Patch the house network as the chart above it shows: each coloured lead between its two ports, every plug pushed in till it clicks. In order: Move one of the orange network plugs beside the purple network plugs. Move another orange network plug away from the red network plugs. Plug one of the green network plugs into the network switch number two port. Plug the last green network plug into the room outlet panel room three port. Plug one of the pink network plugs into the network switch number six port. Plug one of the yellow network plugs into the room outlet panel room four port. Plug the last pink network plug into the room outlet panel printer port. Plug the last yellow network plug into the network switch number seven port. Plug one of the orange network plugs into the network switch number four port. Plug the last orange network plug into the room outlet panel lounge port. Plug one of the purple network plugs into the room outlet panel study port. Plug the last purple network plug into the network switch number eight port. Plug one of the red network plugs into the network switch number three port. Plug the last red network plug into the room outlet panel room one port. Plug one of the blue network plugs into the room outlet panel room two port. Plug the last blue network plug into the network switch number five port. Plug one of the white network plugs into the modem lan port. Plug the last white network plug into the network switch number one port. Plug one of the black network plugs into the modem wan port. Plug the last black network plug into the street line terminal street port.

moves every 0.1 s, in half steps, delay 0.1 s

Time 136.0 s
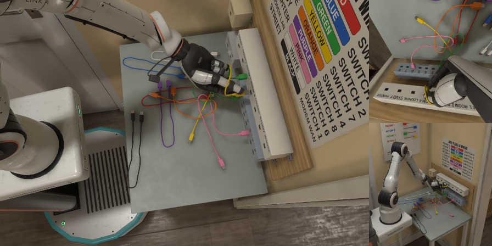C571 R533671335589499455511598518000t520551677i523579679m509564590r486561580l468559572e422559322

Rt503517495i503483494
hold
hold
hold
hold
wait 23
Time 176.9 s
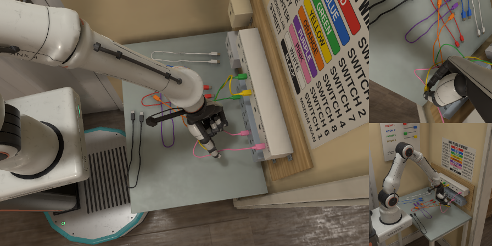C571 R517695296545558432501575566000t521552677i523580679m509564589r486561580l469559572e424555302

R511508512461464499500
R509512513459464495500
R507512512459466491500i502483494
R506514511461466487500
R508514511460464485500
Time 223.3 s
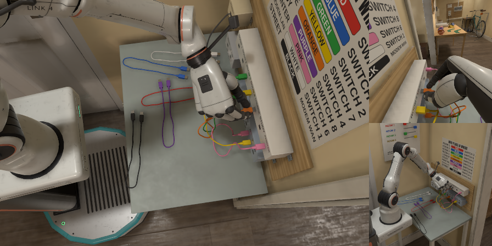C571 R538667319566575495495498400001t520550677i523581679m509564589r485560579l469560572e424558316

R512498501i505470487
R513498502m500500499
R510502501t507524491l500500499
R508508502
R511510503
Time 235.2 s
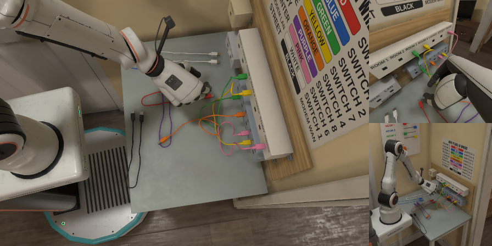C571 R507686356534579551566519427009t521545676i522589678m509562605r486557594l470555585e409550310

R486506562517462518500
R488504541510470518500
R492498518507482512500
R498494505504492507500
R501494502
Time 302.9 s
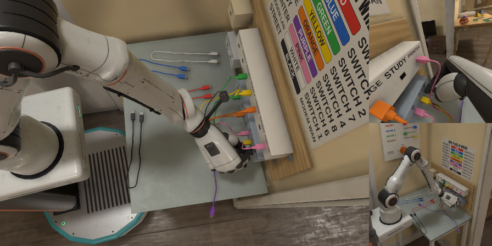C571 R545698295568571517523501403000t510570672i526563675m509565590r486561580l469560573e440566305

R461484491t513507498i501494497m500499502r500499502l501499502
R446482484500498500500t510490502i498512502m500499506r500497509l501498504
R440490464497492504500t508479504i496527505m500498508r500497507l501497510
R445504445497484506500t508478504i496523504m500498512r500498510l501497508
R460520431495476512500m500497507r500499507
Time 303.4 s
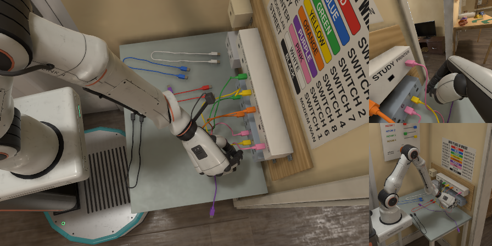C571 R534695291567572518526500403000t510567671i525565674m509563596r486558587l469557577e434560302

R475532425493468517500t507491502i499507500m500499505r500498504l500500503
R480542425489462522500m500500502r500500502l500500502
R476544431485458526500t503499500r500500501
R475540436479452528500m500500501
R475536441474448528500
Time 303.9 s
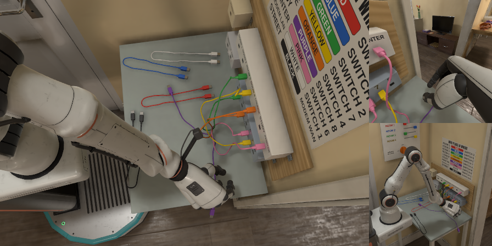C571 R525705273545584529555499416007t521546677i522587678m509562605r486557593l469556584e433560286

R480528442470446525500
R487518448469446519500
R493510449469444514500
R495508453472446511500
R495512453471448509500
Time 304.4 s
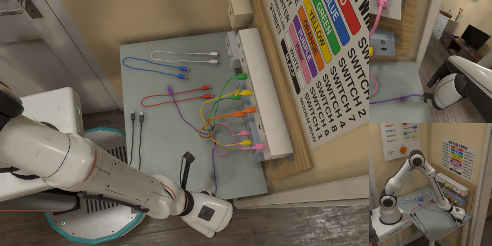C571 R519713257513597518589496454008t521546676i522587678m509562606r486557594l469556584e433562274

R494522455473452508500
R495536473479464507500
R495544491488478502500
R496536502494490501500
R499522503
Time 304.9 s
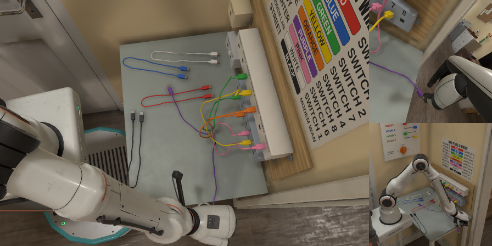C571 R517721247502600499600498492008t521546676i522587678m509562606r486557594l469556584e438567267

R499508503
hold
hold
hold
hold
R497498504
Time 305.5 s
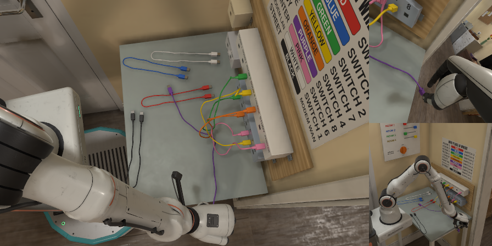C571 R517724247502600498600498493008t521546676i522587678m509562606r486557594l469556584e440569266

R498498505
hold
hold
hold
R497502499497502499500
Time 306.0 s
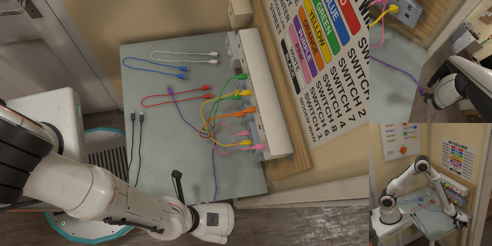C571 R517724248502600498600498493008t521546676i522587678m509562606r486557594l469556584e440569266

R496508500496502500500
R494510501496502500500
R496510502496502500500
R497514504
R499518507
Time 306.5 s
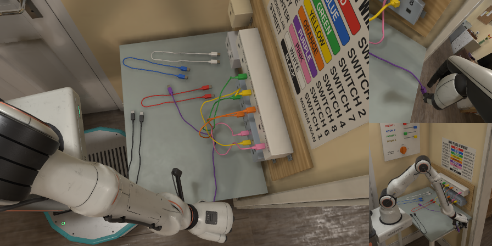C571 R517727248502600495600498491008t521546676i522587678m509562606r486557594l469556584e441570267

R499516507
R499512507
R499506503
hold
hold
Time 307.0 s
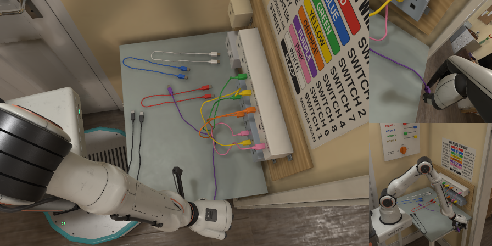C571 R517731249502600495600498491008t521546676i522587678m509562606r486557594l469556584e444573267

Rt500503500i500498500
Rt500505500i500496500
Ri500495500
Rt500504500i501495500
Rt500501500i500499500
Rt501505498i501495498m500500498r500500499l501500499
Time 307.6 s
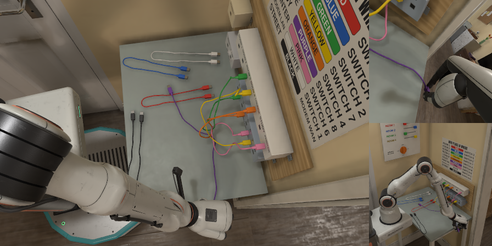C571 R517731249502600495600498491002t521549677i522583679m509562605r486557594l469556584e444573267

Rt501510497i501491497m500499495r500500496l501501496
Rt501512496i502489496
Rm500500495r500500496l501501496
Rt501512496i502489496m500500495r500500496l501501497
Rr500500496l501501497
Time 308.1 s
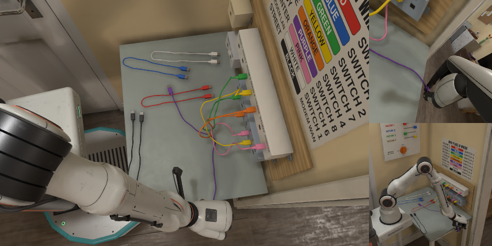C571 R517731249502600495600498491000t522551676i523582678m509562600r486557589l470557580e444573267

Rm500500496r500501496l500501497
Rm500500496r500501496l500501497
Rt501514496i502487496m500500496r500501496l500501497
R498492501t502519494i503482494m500500496r499501496l500501497
R499484503497500499500t502520493i503481493m500501496l500501497
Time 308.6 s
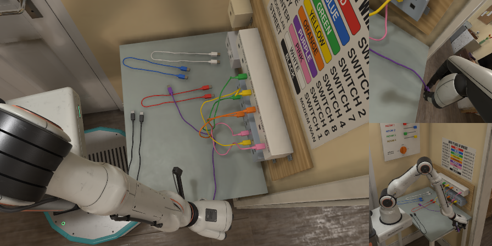C571 R517730249502600495600498491000t522551676i523582678m509562593r486558583l470559575e444573267

R499470503493500499500r499502498
R499456503489500501500m500502498
R499442507480498502500r500502499
R498432513475492500500
R493426524472478499500
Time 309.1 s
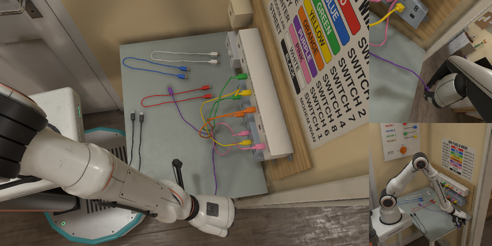C571 R517717250503598481600496494000t521551676i523581678m509564589r486560580l469560572e436564275

R491424534471464497500
R489430542477454495500
R486434546481448494500
R484438545485446494500
R483438548489446492500
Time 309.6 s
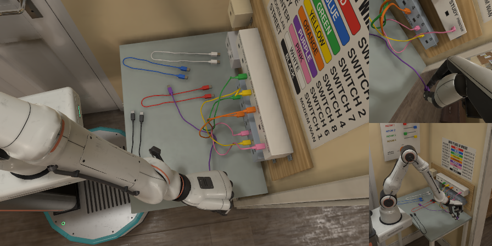C571 R515700258517592464595494531000t521551676i523582678m509564589r486560580l469559572e423554281

R480434552490446490500
R476428556490444490500
R476428561491444491500
R482430564493442490500
R494438565494440489500
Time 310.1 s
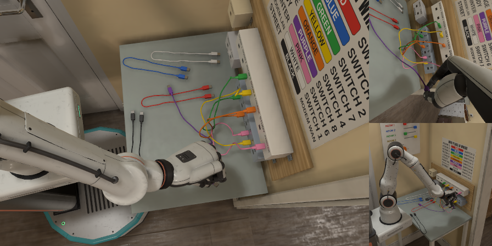C571 R512680274545584469566493575000t521551676i523581678m509564589r486560580l469559572e404547286

R508448564497438490500
R523460563500436491500
R535474561501436490500
R546482559504438491500t503520494r499501499
R559488559505440493500
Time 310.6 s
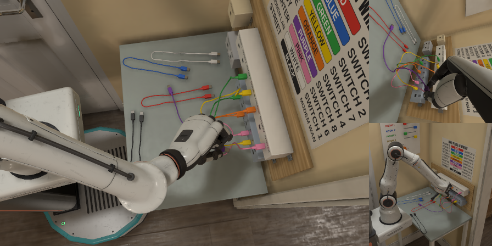C571 R518668293564577497513493599000t521551676i523582678m509564589r486560580l469559572e404547286

R566494551503450494500
R567502536503468496500
R560506522504484498500
R540506510
R521502505
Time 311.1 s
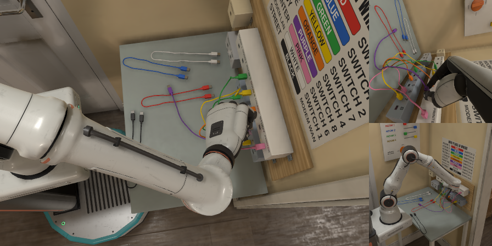C571 R535667304564575519481491598000t522551676i523582678m509564589r485561579l469560572e425555281

R507498501501500497500
R500498500
hold
hold
hold
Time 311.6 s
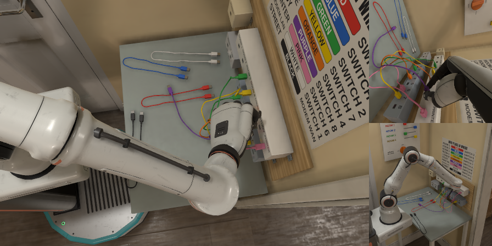C571 R537667304564574520481491598000t522551676i523582678m509564589r485561579l469560572e427557281

hold
R496500497
hold
R497498499
hold
hold
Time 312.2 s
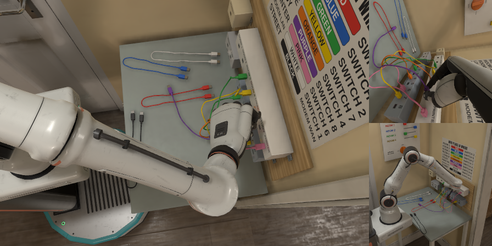C571 R537668304564574520481491598000t522551676i523582678m509564589r485561579l469560572e427557281

hold
R502498499505500502500t504520493
R508498498510502506500
R511498499
R509498500
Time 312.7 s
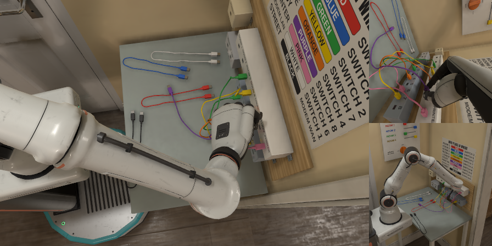C571 R538667304563574522482487597000t522551676i523582678m509564589r485561579l469560572e429558280

R505498502
R505498502
hold
hold
hold
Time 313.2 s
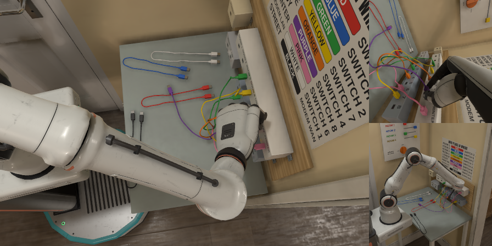C571 R540667304563575522482486597000t523551676i523582678m509564589r485561579l469560572e431559280

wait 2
R503498501
R504498500
R505498502
R507500501
R507500501
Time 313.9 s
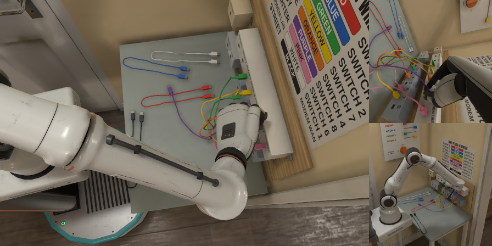C571 R540667304562575522482486597000t523551676i523581678m509564589r485561579l469560572e431559280

hold
hold
R503498501
R498500501
R498500501495498498500
R498500501489496497500
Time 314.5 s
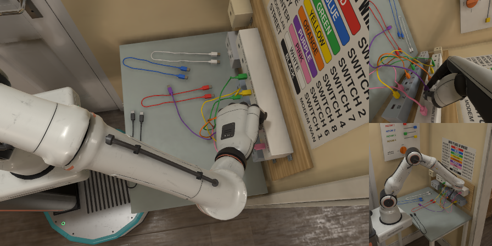C571 R540667304563575522482486597000t523552676i523582678m509564589r485561579l469560572e431559280

R501498502t502519493i503482493
R505498502497500499500
R507498501
R507500501
hold
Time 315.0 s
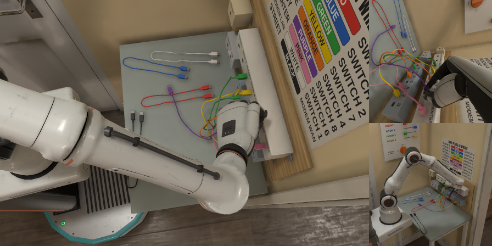C571 R541667305563575520480491598000t523552676i524582678m509564589r485561579l469560572e430558281

hold
hold
hold
R503498501t502525490i504475490r500501500
R507500501t502527490i504473489
R509500500
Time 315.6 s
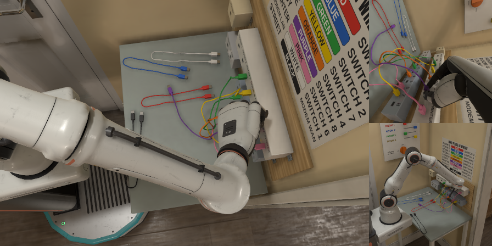C571 R541667305563575519481491598000t523552676i524582678m509564589r485561579l469560572e430558281

R512502501t502527490
R516502500
R519502501
hold
hold
